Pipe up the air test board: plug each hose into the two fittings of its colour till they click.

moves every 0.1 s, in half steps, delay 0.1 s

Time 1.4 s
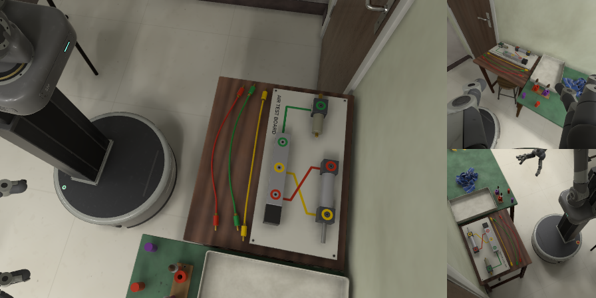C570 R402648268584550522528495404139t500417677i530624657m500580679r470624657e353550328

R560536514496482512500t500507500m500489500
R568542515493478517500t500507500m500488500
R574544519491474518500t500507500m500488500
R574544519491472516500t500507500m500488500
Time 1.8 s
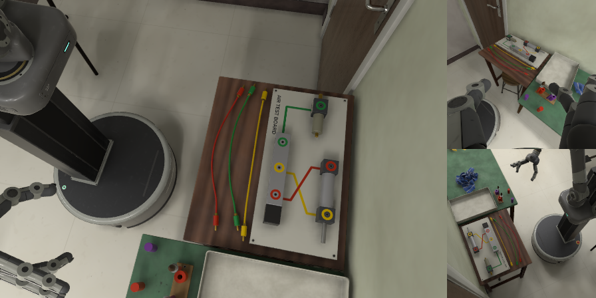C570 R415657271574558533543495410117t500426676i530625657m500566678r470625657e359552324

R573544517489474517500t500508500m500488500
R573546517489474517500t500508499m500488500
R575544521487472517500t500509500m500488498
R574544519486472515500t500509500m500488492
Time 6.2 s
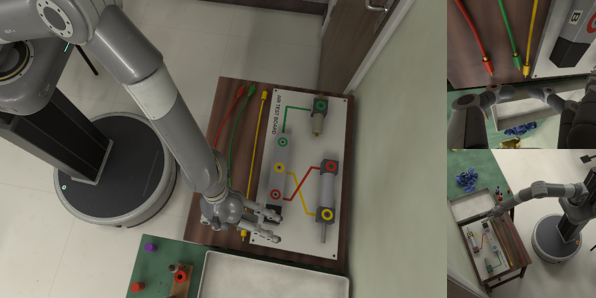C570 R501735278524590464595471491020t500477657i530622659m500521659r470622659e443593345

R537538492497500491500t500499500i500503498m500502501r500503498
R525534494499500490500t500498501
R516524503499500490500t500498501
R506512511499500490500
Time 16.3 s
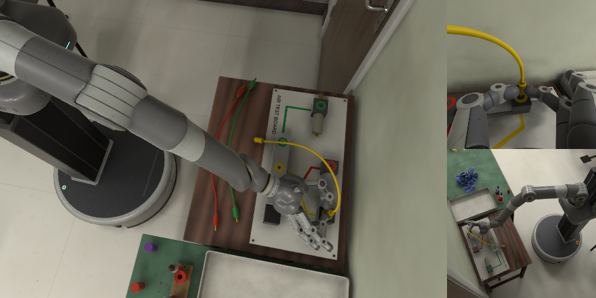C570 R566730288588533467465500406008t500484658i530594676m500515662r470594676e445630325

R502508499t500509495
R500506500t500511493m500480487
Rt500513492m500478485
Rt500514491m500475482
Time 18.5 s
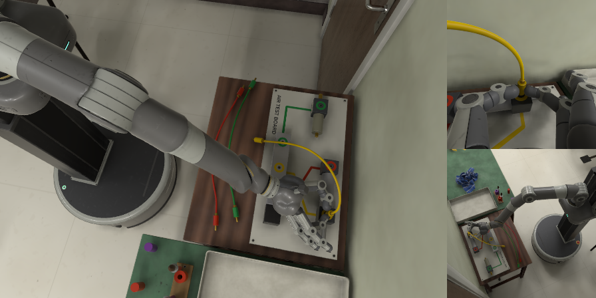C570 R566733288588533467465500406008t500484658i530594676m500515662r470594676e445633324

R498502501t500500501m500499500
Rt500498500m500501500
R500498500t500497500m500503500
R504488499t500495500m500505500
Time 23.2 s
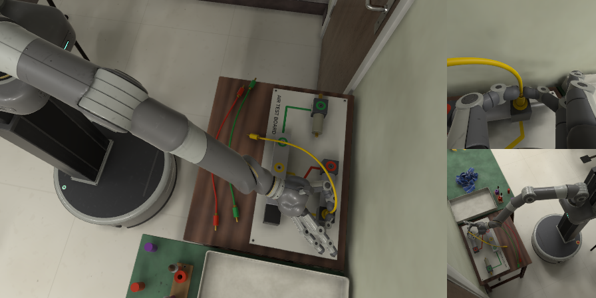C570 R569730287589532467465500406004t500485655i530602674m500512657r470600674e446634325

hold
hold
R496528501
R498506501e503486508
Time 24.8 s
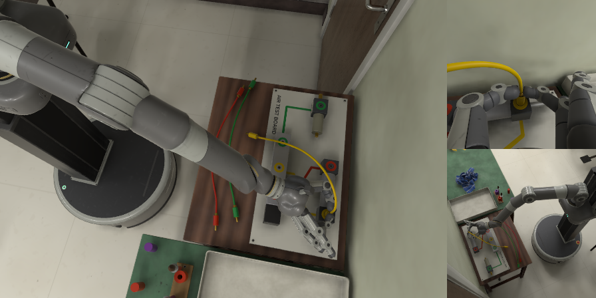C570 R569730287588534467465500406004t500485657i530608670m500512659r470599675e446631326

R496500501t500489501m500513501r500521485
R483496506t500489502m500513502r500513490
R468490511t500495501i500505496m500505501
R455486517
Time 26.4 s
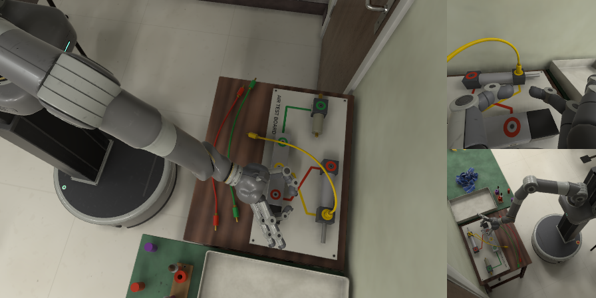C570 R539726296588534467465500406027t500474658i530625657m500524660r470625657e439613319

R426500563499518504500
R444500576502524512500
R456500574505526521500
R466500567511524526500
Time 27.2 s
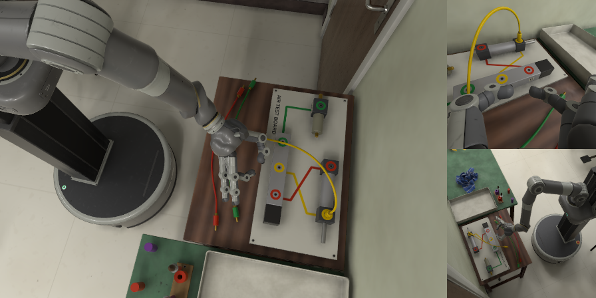C570 R517727321563559449440496420027t500474658i530625657m500524660r470625657e440597333

R491500541520516527500
R492502539520516527500
R495502535522514526500
R497500535524514526500
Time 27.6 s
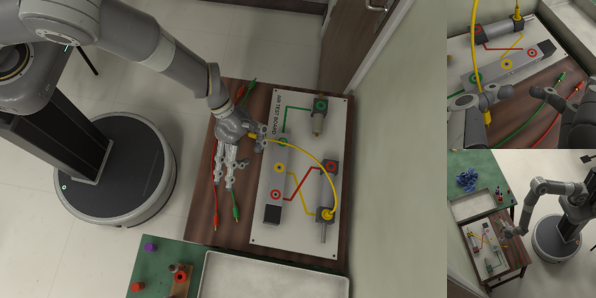C570 R514728330543577453432493427027t500474658i530625657m500524660r470625657e440590341

R496500531524514526500
R495502529524512526500
R495504529525512525500
R494504527525512525500
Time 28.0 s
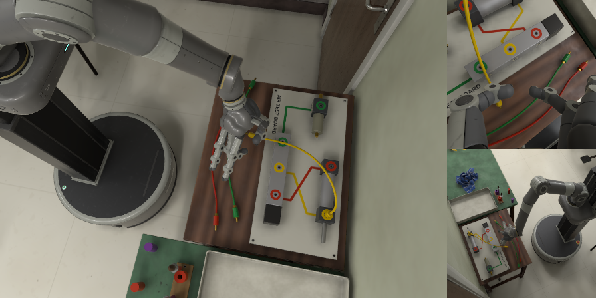C570 R513728337523590464426492433027t500474658i530625657m500524660r470625657e439588341

R493504523525512525500
R493506523525512523500
R493508523524512521500
R493508523524510519500
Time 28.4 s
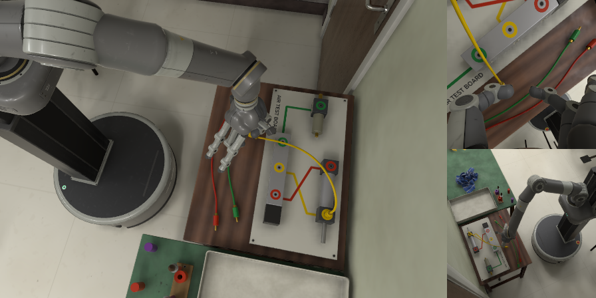C570 R511729343504598480422491439027t500474658i530625657m500524660r470625657e439594333

R491510522520508516500
R487516523517506511500
R486518522511504507500
R491512511
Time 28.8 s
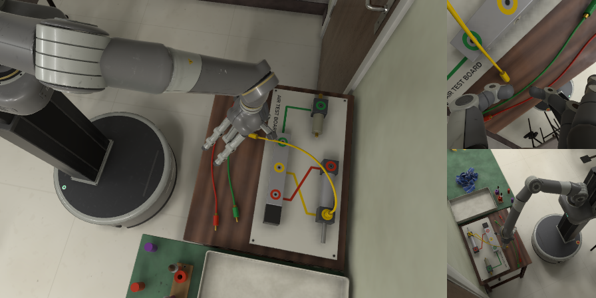C570 R508732349492600494419490442027t500474658i530625657m500524660r470625657e440602327

R497504503501502502500
hold
hold
R508506506500488500500
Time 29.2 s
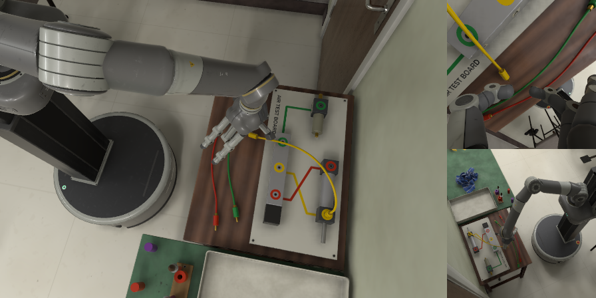C570 R508733350491599495419490443027t500474658i530625657m500524660r470625657e440603327

R518512509498476501500t500503499i500498502m500495498r500499501
R521516512496472501500t500502500i500500499m500498500r500500499
R521514512496472501500t500504499i500498502m500494498r500499501
R519514513496472501500t500500501i500501499m500501501r500501499
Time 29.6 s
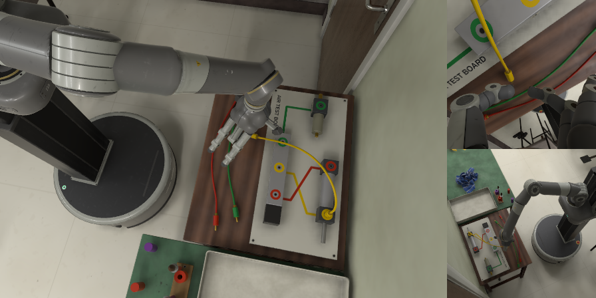C570 R511736352491599492430488430023t500475657i530623659m500521659r470623659e443607329

R520514508496474499500r500504496
R518522509496478499500i500503497r500503497
R515530507498482501500
R508534504500488500500r500503497
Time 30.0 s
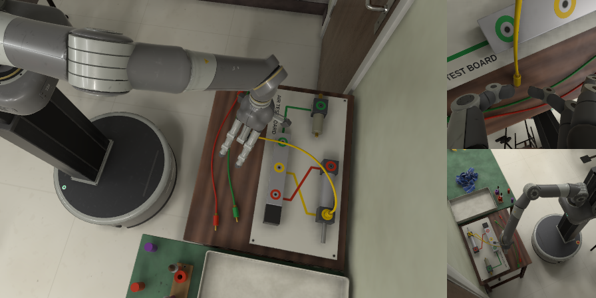C570 R515740354492599488444486418023t500476658i530623659m500522660r470622659e446613332

R504532501499494498500i500504497
R500526500
R501518502i500502498r500504496
hold
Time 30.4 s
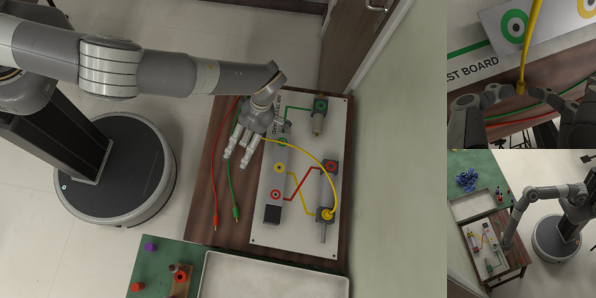C570 R516746354493599487448485416023t500475658i530625657m500522660r470622659e448618333

R500502500
hold
hold
R499500498t500505499m500495500r500503498
R499502498
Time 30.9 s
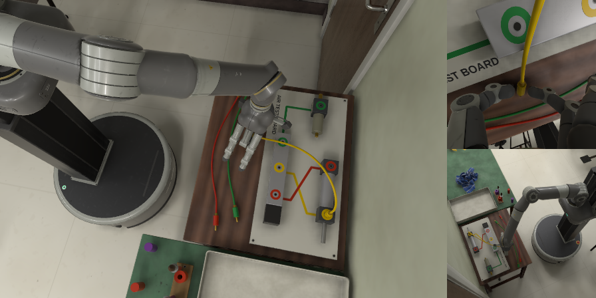C570 R516747354493599487448486416023t500475658i530625657m500522660r470622659e448619333

Rt500505500m500495500
Rt500504500m500495500
Rm500495500
Rt500503500m500495500
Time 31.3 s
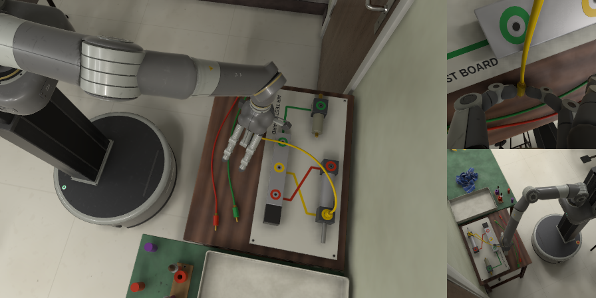C570 R516748354493599487448486416013t500480658i530625657m500516660r470624657e448619333

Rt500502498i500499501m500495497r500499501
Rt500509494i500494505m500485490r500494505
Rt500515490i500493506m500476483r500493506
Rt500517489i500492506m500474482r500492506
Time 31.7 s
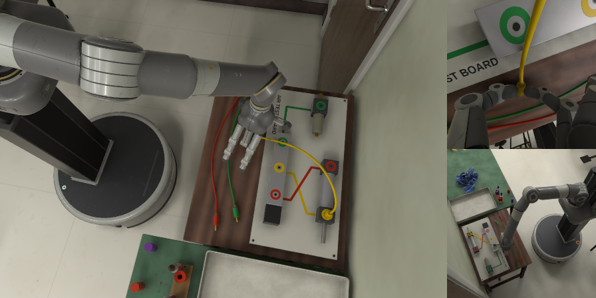C570 R516747354493599487448486416010t500481658i530623658m500514660r470623658e448619333

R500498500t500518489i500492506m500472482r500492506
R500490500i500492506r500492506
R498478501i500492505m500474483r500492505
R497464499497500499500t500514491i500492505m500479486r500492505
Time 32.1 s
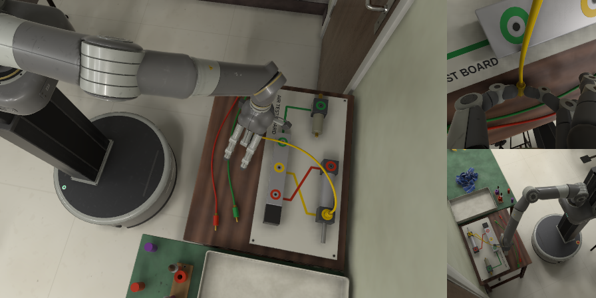C570 R516747354493599487448486416009t500482658i530613666m500514660r470613666e448618333

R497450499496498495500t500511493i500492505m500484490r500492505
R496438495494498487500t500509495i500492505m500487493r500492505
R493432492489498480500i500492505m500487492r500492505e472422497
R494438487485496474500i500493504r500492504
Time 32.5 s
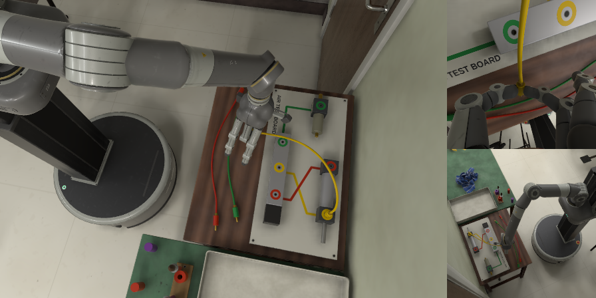C570 R516736353499599484448486416009t500482658i530604672m500514660r470603672e445608333

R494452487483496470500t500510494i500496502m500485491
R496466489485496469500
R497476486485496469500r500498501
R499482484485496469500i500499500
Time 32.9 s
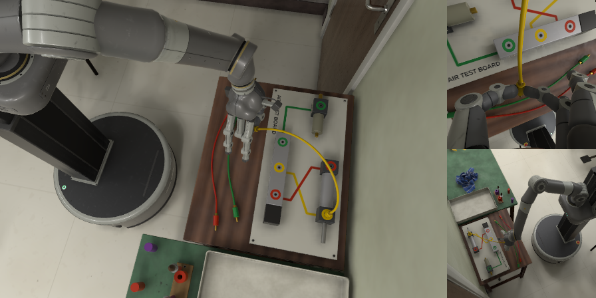C570 R515725351521594473447488416009t500482658i530597676m500513660r470596676e438591336

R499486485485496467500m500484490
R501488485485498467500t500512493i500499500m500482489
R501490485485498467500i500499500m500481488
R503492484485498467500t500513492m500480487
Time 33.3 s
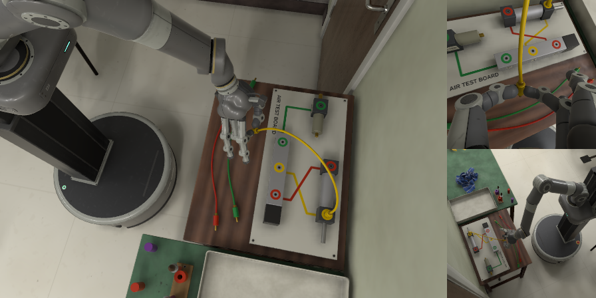C570 R515722347543583464447491416009t500482658i530596676m500513660r470595677e437583344

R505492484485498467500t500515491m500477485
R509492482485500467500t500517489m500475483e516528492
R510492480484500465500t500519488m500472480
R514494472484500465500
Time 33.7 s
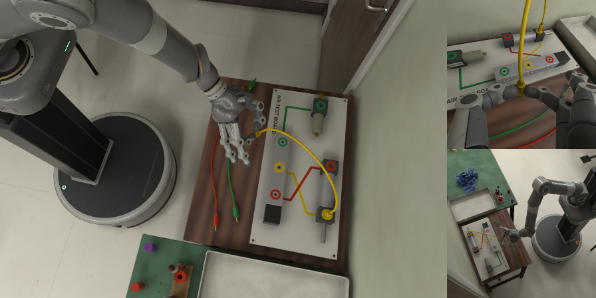C570 R517719343562566457446495416009t500482658i530595676m500514660r470595677e439586344

R522494465487500467500
R534496452488500470500
R547498440490500476500
R549502445494500483500t500517489i500499500m500475483r500499500
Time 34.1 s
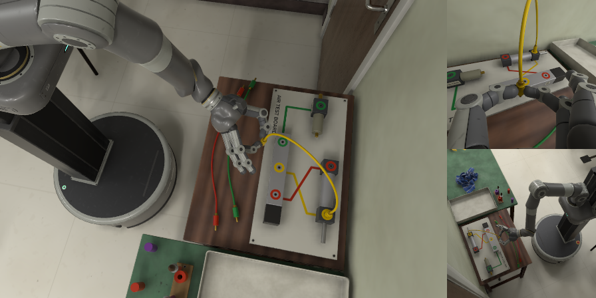C570 R522718335575544451446499416008t500482658i530595676m500514660r470595677e444596342

R542506456497500491500t500518487m500472480
R534510469499500496500
R525510479499500498500r500501500
R511506490t500518488i500501500
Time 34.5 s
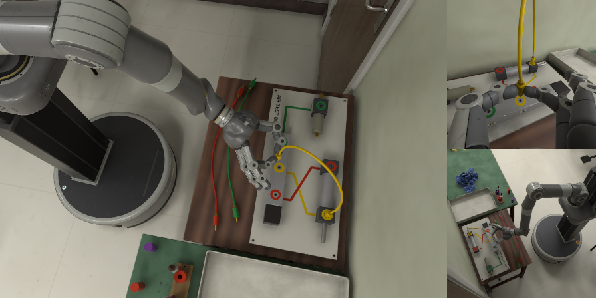C570 R532719325579536450446501416008t500482658i530594676m500514660r470593677e445602339

Rt500517489m500474482
Rt500514491i500497502m500479486r500497501
Rt500511493i500494503m500484490r500496501
R500502500t500509494i500496502m500487492r500497501
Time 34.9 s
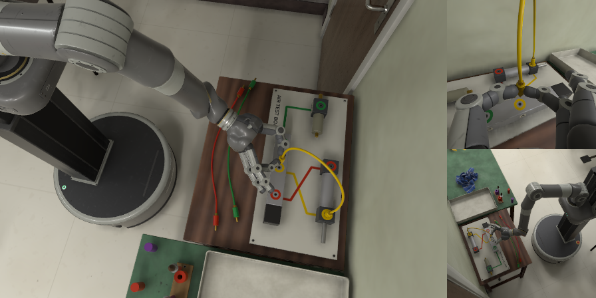C570 R533719324579536450446501416008t500482658i530594676m500514660r470594677e446604338

R500516500i500500499
R500532500501500502500i500503499r500502499
R500536500
R500530500
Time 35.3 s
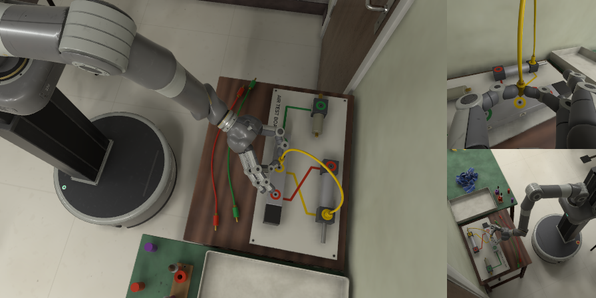C570 R533723324578537450446501416009t500482658i530591677m500514660r470591678e447607338

R500524500
R500518500
R500512500i500501499m500486492r500501500
R500508500
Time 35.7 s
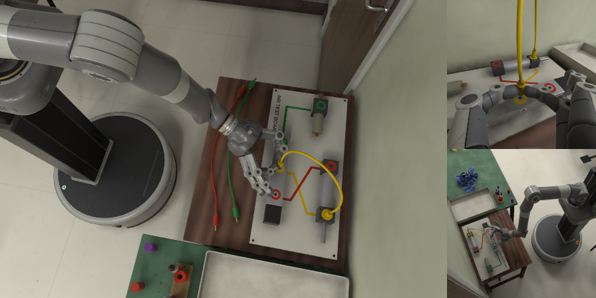C570 R534729324578537450446501416009t500482658i530594677m500514660r470593677e448612338

R500506500
R500506500
R502506499
R502504499
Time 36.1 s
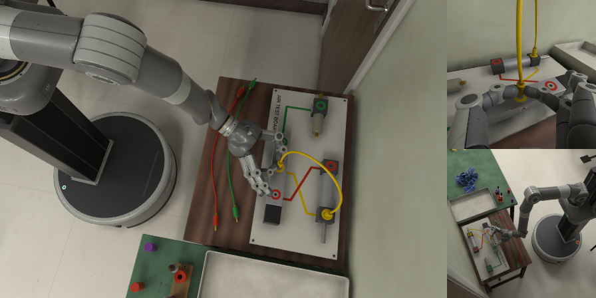C570 R534730324578537450446501416009t500482658i530594676m500514660r470594677e449613338

R500504500
hold
hold
R500504500t500511493m500482489r500501499
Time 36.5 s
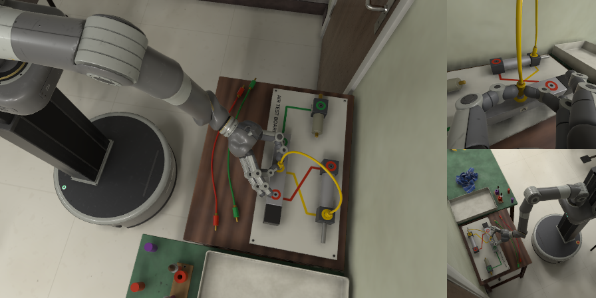C570 R534731324578537450446501416009t500482658i530594676m500514660r470594677e449614338

R500508500t500512493m500481488
R500508500t500513492m500479487
R498508501t500515491m500477485
R498510501t500517489m500474482
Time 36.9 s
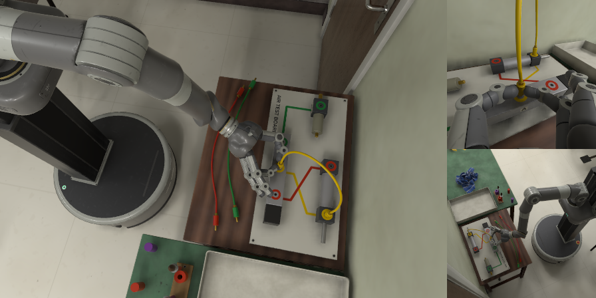C570 R534732324579537450446501416009t500482658i530594676m500514660r470595676e449615338

R500512500t500518488m500472480
hold
R498506501
hold
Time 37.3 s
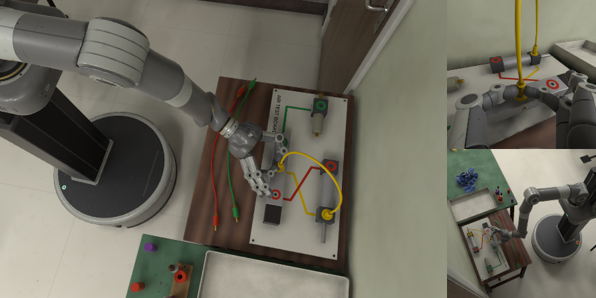C570 R534733324579537450446501416009t500482658i530594676m500514660r470595676e449616338

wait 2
R498504501t500510494m500485491
R498502501t500500499m500499500
R500500500t500498500m500501500
R500498500t500497500m500503500
